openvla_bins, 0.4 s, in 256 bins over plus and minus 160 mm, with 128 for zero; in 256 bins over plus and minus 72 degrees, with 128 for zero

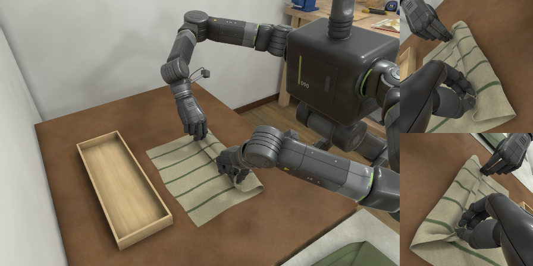R -8 9 948, 2 80 60, 50 51 -70, 0, tips 18 43 124, 23 58 124, 6 49 127, -10 43 56, -22 42 51. L 102 125 794, 3 79 61, 50 52 -69, 0, tips 16 -39 124, 23 -55 124, 6 -50 126, -10 -43 56, -22 -42 51. Base. Camera 619, -3 -80 -60

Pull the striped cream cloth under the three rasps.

125 123 130 128 128 128 103 127 98 133 129 145 130 129 157 132 128 126 135 128 127 132 131 129 122 128 128 128 103 127 158 132 129 110 130 129 101 132 128 130 135 128 129 133 128 128 128
